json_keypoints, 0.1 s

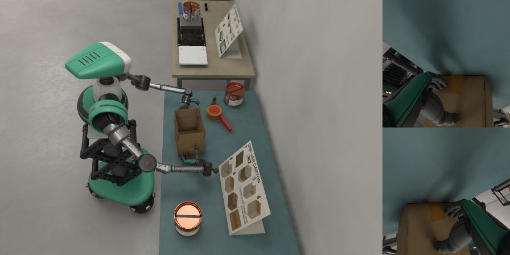R 478 -252 836, -1 100 -1, -64 -1 -76, 70, tips 15 3 124, 21 89 126, 3 88 124, -12 92 122, -28 91 108. L 480 -27 837, 1 -100 0, 65 0 76, 71, tips 16 -3 124, 21 -88 126, 4 -90 125, -12 -92 122, -28 -93 108. Base. Camera 265 -1183 2209, 14 62 -77, 98 -17 4
{"right": {"points": [479.0, -372.3, 836.9, 507.2, -251.8, 870.4, 449.3, -252.7, 801.6], "thumb": [14.6, 3.3, 124.4], "index": [20.6, 89.1, 125.7], "middle": [2.8, 87.5, 124.3], "ring": [-12.1, 91.8, 121.6], "little": [-27.5, 91.3, 108.5]}, "left": {"points": [479.7, 92.8, 837.6, 509.6, -27.2, 871.6, 451.0, -27.1, 802.5], "thumb": [16.1, -3.4, 124.4], "index": [20.9, -87.9, 125.5], "middle": [3.8, -90.2, 125.0], "ring": [-12.4, -91.6, 121.7], "little": [-27.7, -92.9, 107.9]}, "base": [0.0, 0.0, 0.000]}

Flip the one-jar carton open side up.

{"right": {"points": [479.6, -369.0, 835.8, 509.1, -249.0, 870.8, 450.6, -248.9, 800.7], "thumb": [14.7, 4.0, 124.5], "index": [20.7, 90.0, 125.7], "middle": [3.9, 89.7, 125.5], "ring": [-12.1, 91.1, 121.6], "little": [-27.5, 92.3, 108.3]}, "left": {"points": [479.1, 89.4, 838.5, 508.8, -30.5, 873.7, 449.6, -30.7, 803.8], "thumb": [15.0, -4.0, 124.5], "index": [21.1, -90.0, 125.5], "middle": [3.7, -89.8, 125.1], "ring": [-12.4, -91.4, 121.7], "little": [-27.8, -93.2, 107.8]}}
